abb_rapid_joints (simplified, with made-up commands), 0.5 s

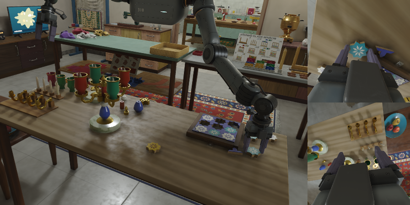R joints 109 92 -102 121 -82 -7 130, 404 -473 357, 31 -3 -95, -19 -98 -3, 94. L joints 33 19 38 40 28 -75 -53, 470 614 26, 0 0 -100, 27 -96 0, 58. Torso joints 515. Base. Camera 1406 461 605, -86 -28 -42, -33 94 6
T_ROB_R: MoveAbsJ [108.8,91.6,-101.7,121.4,-81.7,-7.3,130.3], v10, fine, tool0;
T_ROB_R: g_MoveTo 94.0;
T_ROB_L: MoveAbsJ [33.1,19.1,37.5,39.8,28.2,-75.2,-52.7], v10, fine, tool0;
T_ROB_L: g_MoveTo 57.9;
Set_torso [514.8];
Set_base [0.0,0.0,0.0];

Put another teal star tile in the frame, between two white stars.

T_ROB_R: MoveAbsJ [108.8,91.6,-101.6,121.4,-81.7,-7.2,130.3], v10, fine, tool0;
T_ROB_L: MoveAbsJ [31.3,17.8,36.0,46.3,33.8,-79.9,-57.0], v60, fine, tool0;
T_ROB_L: g_MoveTo 51.8;
